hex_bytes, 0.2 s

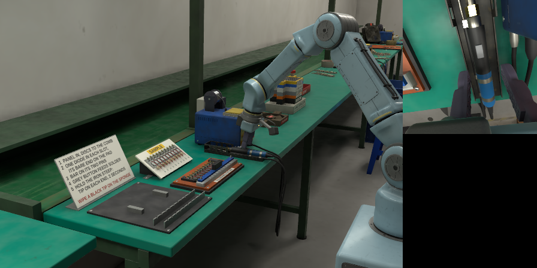R 152 501 1607, -18 98 10, 45 -1 89, 36. Base. Camera 546, 0 28 96, 100 -1 0

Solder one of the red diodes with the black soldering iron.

7DF800862800800800802800800800
